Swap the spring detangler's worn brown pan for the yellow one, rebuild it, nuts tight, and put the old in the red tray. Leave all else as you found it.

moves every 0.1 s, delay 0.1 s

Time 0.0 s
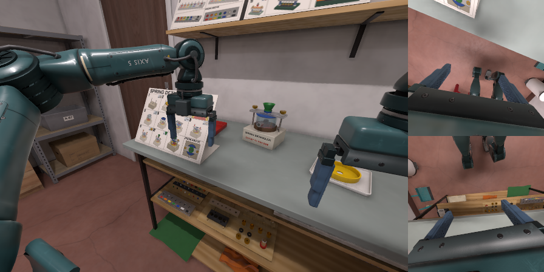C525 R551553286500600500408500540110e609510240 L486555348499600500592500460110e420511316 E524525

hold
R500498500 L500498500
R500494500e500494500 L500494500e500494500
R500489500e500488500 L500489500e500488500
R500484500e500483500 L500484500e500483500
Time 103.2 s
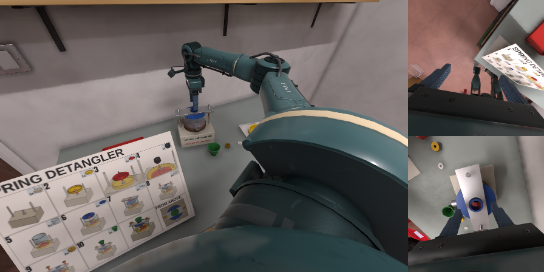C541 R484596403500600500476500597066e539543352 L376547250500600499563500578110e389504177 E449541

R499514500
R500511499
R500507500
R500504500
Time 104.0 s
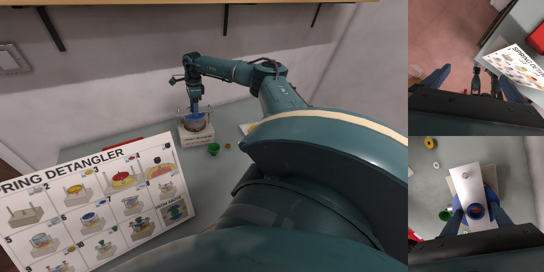C541 R484604403500600500476500597066e539545352 L376547250500600499563500578110e389504177 E449541

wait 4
R500500500500500500494
hold
hold
R500488500e500493501
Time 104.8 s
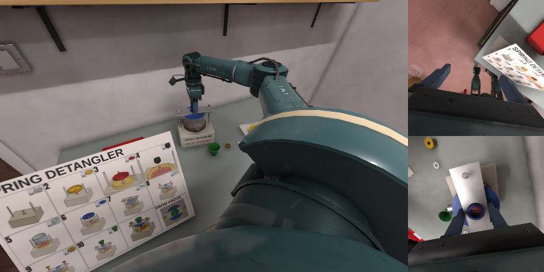C541 R484604403500600500476500597052e539545352 L376547250500600499563500578110e389504177 E449541

R500475500e499489500
R501466500e500488500
R503465498
R512474492
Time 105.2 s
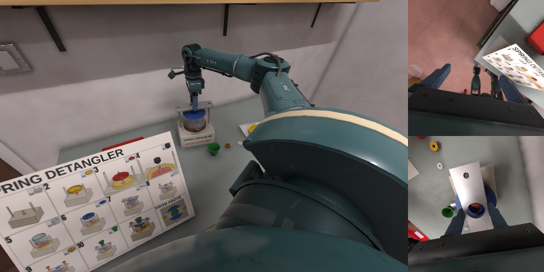C541 R484595403500600500476500597052e539541352 L376547249500600499563500578110e389505177 E449541

R524489484
R534505478
R539517475
R540522474
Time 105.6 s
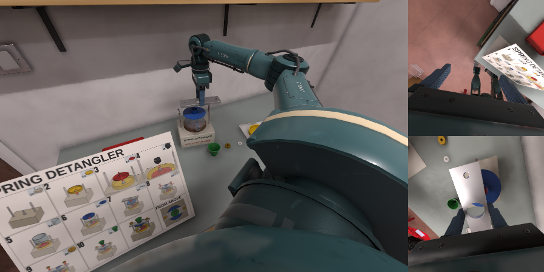C541 R494590397500600501476499597052e551541349 L376547250500600499563500578110e389505177 E449541

R540522474
R540522473
R541522473
R541522473e536503472
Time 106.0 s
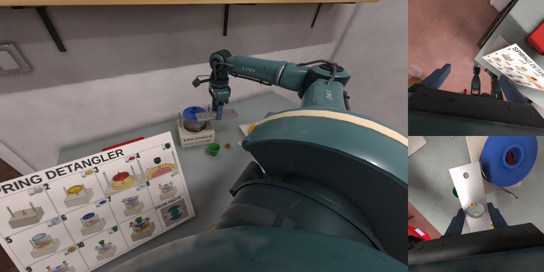C541 R511599386499600500476499597052e571543339 L376547250500600499563500578110e389505177 E449541

R540522473e534504470 Le500502500
R540522474500500499500e531502467
R539523475e528499467
R535530477e522498473
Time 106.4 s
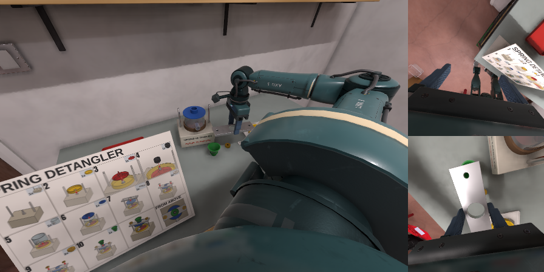C541 R529609374500600501476499597052e586544326 L376547250500600499563500578110e389505177 E449541

R529537481e514498481
R518544489e505499494
R508547495500501500500e495501508
R502543499e490502514 Le499501500
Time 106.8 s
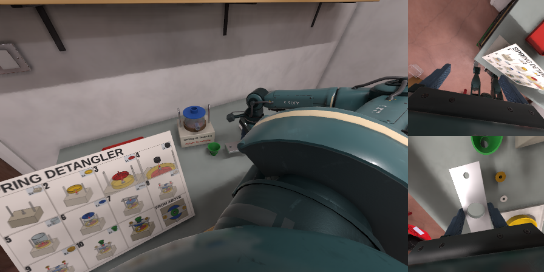C541 R542625366500600500476500597052e592543318 L376546250500600499563500578110e389504177 E449541

R501534500e489501514
R500521501e492500511
R500511500e496501506
R499504500e499502502 Le501497500
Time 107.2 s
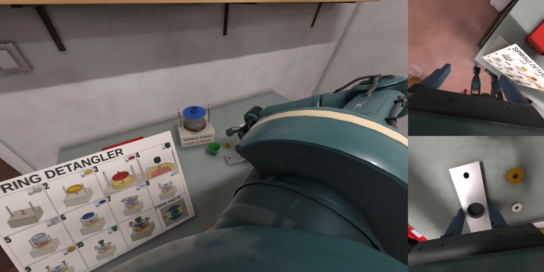C541 R542640365500600500477500597052e588544323 L376547250500600499563501578110e389505177 E449541

hold
hold
hold
R500500500
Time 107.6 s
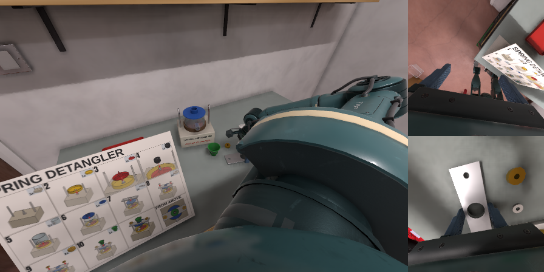C541 R542641365500600500477500597052e588544324 L376547250500600499563500578110e389504177 E449541

hold
hold
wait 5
R500499500500500500515
R500500500
